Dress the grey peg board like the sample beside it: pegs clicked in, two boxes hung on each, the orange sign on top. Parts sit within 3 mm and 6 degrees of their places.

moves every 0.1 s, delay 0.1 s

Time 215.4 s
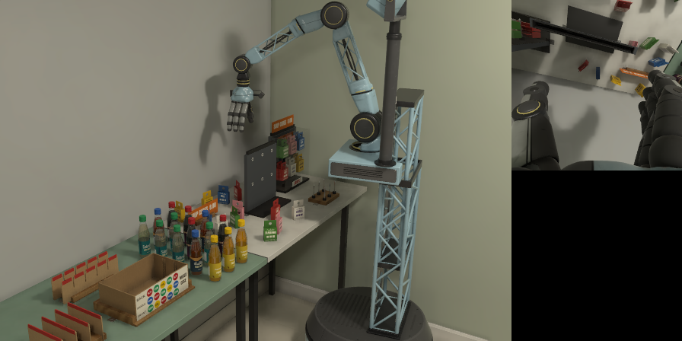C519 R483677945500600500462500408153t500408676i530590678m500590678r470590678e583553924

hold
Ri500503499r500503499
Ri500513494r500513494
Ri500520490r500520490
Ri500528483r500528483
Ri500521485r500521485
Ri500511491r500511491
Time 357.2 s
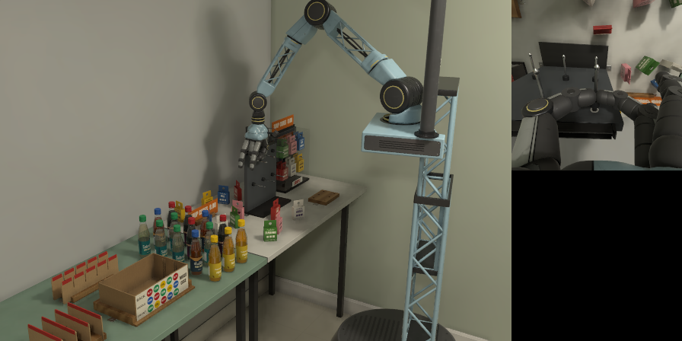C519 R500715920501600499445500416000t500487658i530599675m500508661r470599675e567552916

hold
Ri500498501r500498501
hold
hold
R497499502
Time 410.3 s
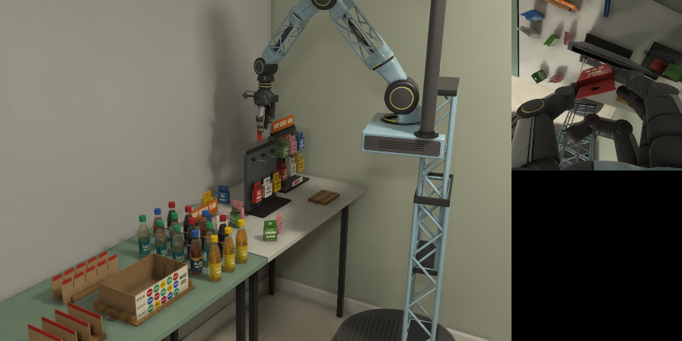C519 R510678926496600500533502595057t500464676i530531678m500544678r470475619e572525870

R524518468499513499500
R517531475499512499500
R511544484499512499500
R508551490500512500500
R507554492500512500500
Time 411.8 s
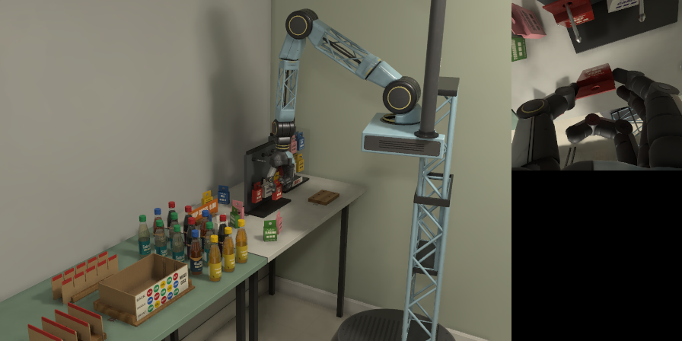C519 R525746905495600501579503561057t500464676i530531678m500544678r470475619e544564895

R501529500
R500527500
R500525500
R500519500
R500513500
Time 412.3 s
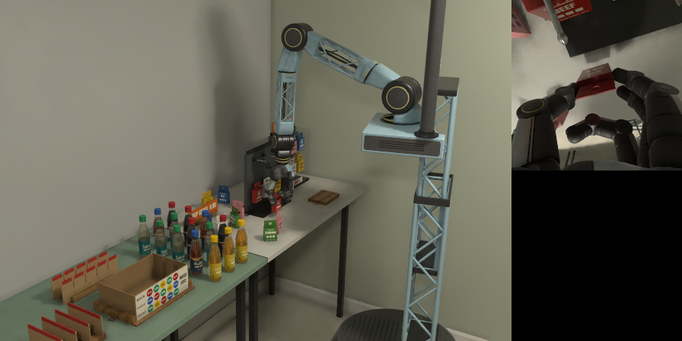C519 R525761905495600500579504561057t500464676i530531678m500544678r470475619e542578905

R500506500
hold
R500499500
hold
hold
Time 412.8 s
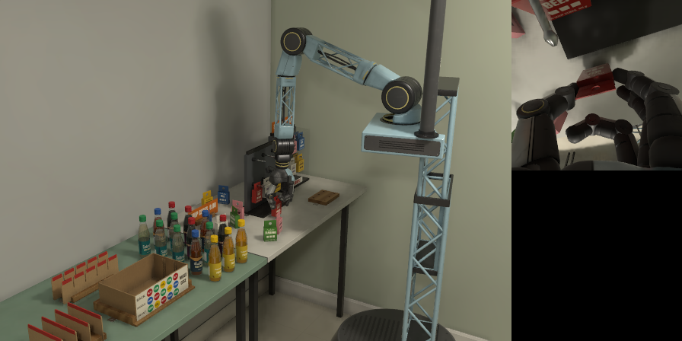C519 R525763905495600501579504561057t500464676i530531678m500544678r470475619e542579906

R499501499500501499500
R499502499500502498500
R499503499
R500503500
R501503501
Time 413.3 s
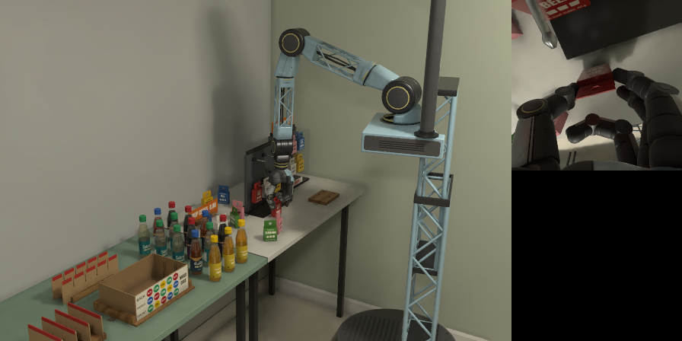C519 R525764905497600500580502560057t500464676i530531678m500544678r470475619e539580903

R500503500
R500503499
R500502500
R500502500
R500502500
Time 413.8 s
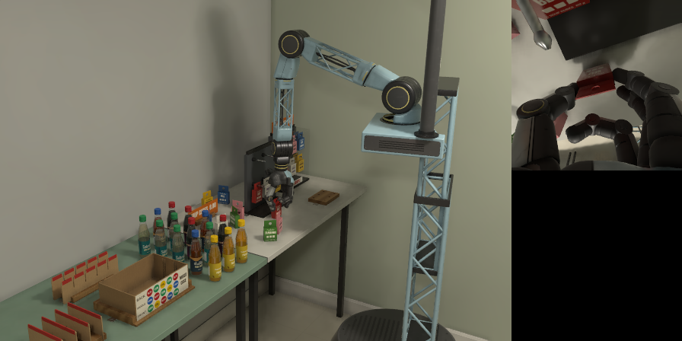C519 R525766905497600501580502560057t500464676i530531678m500544678r470475619e539582903

hold
R500500500
hold
hold
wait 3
Rt500497500i500509500
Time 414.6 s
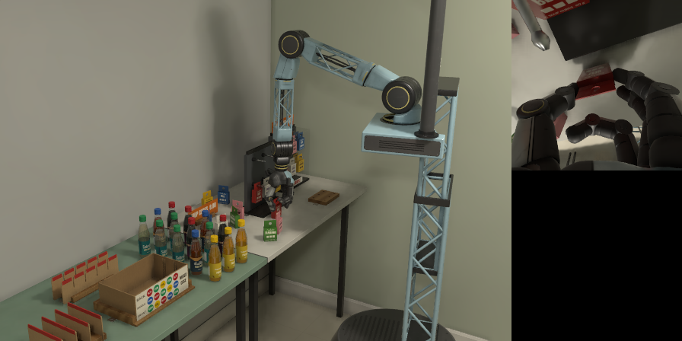C519 R525766905497600501580502560057t500464675i530531678m500544678r470475619e539582903

Rt500495500
Rt500494500i500509500
Rt500496500i500509500
Rt500499500i500504500
hold
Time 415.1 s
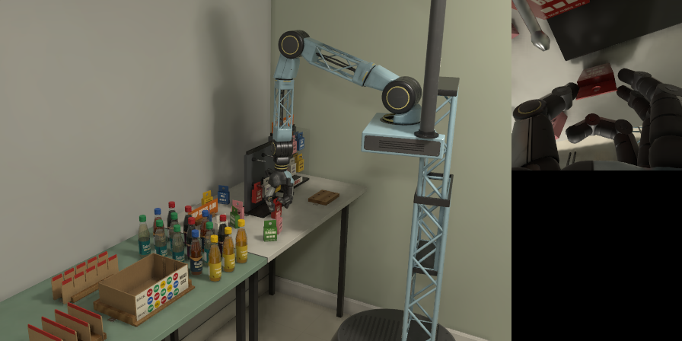C519 R525766905497600501580502560062t500459675i530543678m500544678r470475619e539582903

Ri500499500
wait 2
R501501500501501503500
R502501499501502505500
R503501501501502507500
R501501501502502509500e533513556
R500502499502502511500e534517555
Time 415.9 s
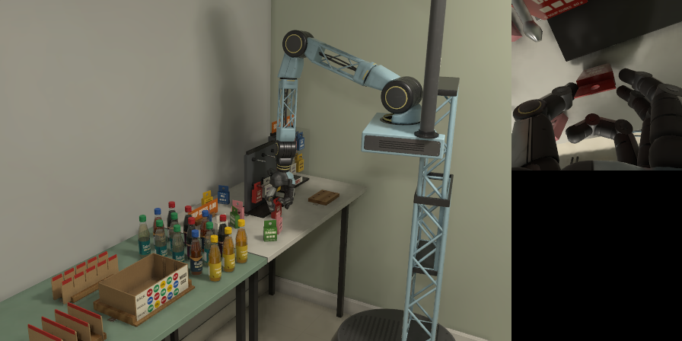C519 R525767905489599503581507558062t500459675i530543678m500544678r470475619e549585922

R500502500502503513500e535523552
R501503500502503516500e537530552
R502504499503504518500
R501504498503504520500
R501504498503504519500
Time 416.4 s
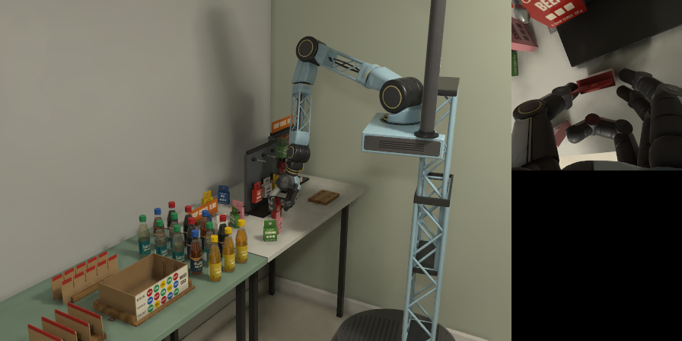C519 R525768905464593509580525554062t500459675i530543678m500544678r470475619e568602947

R501504499503504518500
R501503499503503516500
R501503499502502512500
R501502499501502507500
hold
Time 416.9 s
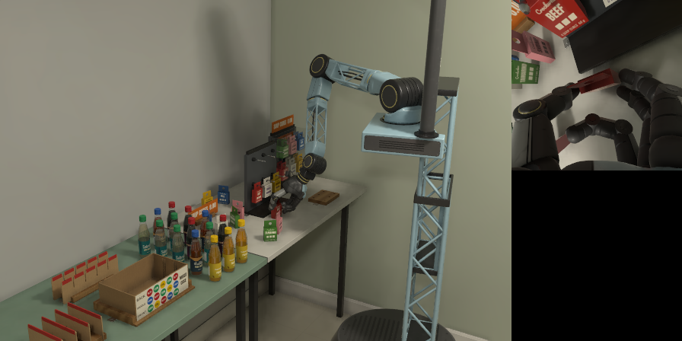C519 R525769905442580516574543551062t500459675i530543678m500544678r470475619e581620959

hold
hold
Rt500502501i500498500
Rt500504501i500492501
hold
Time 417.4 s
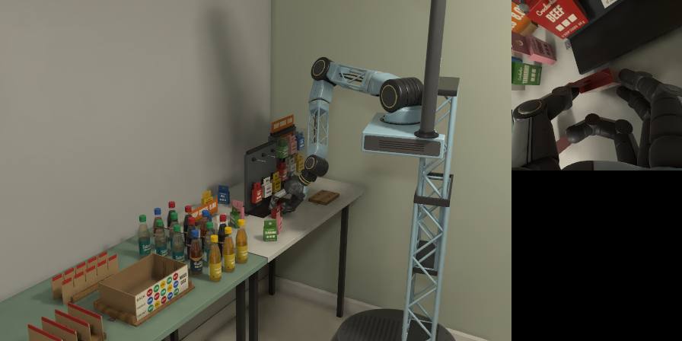C519 R525769905441579517574544551061t500460676i530542678m500544678r470475619e581621959

Ri500492500
Rt500501500i500491500
Rt500502499i500490499
Rt500503499i500490498
Rt500505498i500488497
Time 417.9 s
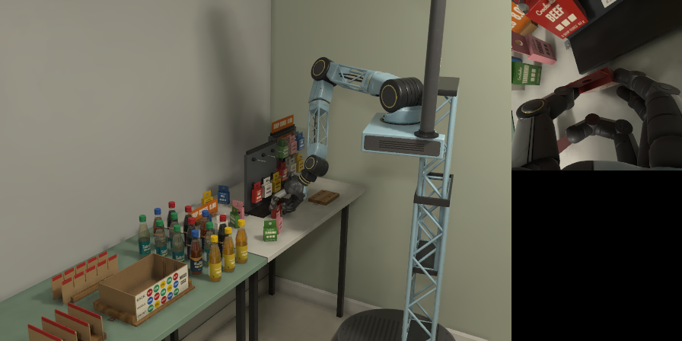C519 R525769905441579517574544551059t500461676i530533679m500544678r470475619e581621959

Rt500506498i500488497
Rt500508497
Rt500509498i500488497
hold
hold
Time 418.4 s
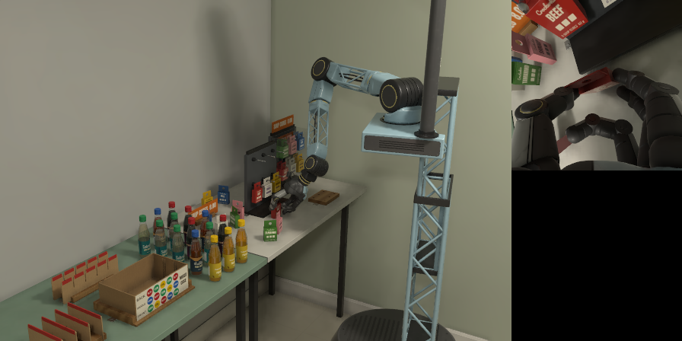C519 R525769905442579517574544551058t500463675i530532678m500544678r470475619e581621959

R500496500
R500491500
R499482501
R496473502
R490469504
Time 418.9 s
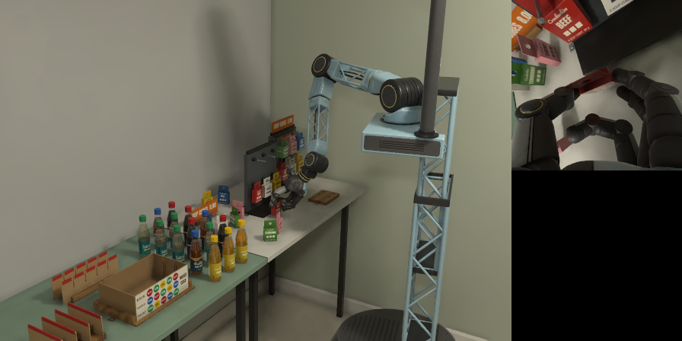C519 R524764905441579517574544551058t500463675i530532679m500544678r470475619e581617959

R485470507500501499500
R481479510
R481488510500501500500
R485496508
R491500505
